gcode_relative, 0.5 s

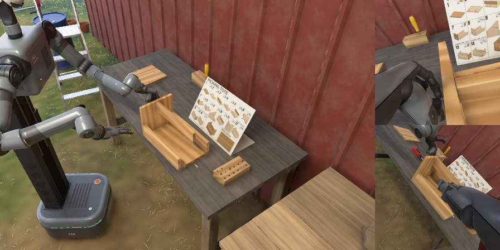R 484 -349 1086, 1 0 -100, 57 82 0, 28, tips 58 103 74, 33 143 97, 6 153 102, -22 144 97. L 632 128 947, 16 -25 -96, -59 -80 11, 0, tips 17 -36 108, 24 -52 109, 6 -44 68, -13 -41 61. Base. Camera 825 -1329 2048, 0 76 -66, 100 -2 -1

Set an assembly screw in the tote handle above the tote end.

T2 G91 G1 X2.7 Y-3.2 Z-0.4 A0.0 B0.0 C0.0 S0.1
M100 (base) 0.1 0.0 0.0
